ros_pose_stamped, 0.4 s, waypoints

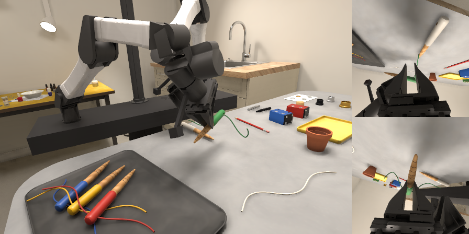R 477 52 99, -20 64 -74, -87 -47 -17, 15. L 319 59 97, 59 10 -80, -39 90 -18, 20. Camera 899 -231 312, -86 38 -34, 43 90 -6
right_pose: {position: {x: 0.4767, y: 0.0524, z: 0.0987}, orientation: {x: -0.817, y: 0.452, z: 0.259, w: 0.249}}
right_gripper: {position: 0.0146}
left_pose: {position: {x: 0.3188, y: 0.0586, z: 0.0967}, orientation: {x: -0.219, y: 0.922, z: -0.020, w: 0.317}}
left_gripper: {position: 0.0197}

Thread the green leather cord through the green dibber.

right_pose: {position: {x: 0.4748, y: 0.0400, z: 0.0961}, orientation: {x: -0.779, y: 0.525, z: 0.248, w: 0.237}}
right_gripper: {position: 0.0044}
left_pose: {position: {x: 0.3229, y: 0.0757, z: 0.0838}, orientation: {x: -0.168, y: 0.950, z: -0.010, w: 0.264}}
left_gripper: {position: 0.0395}
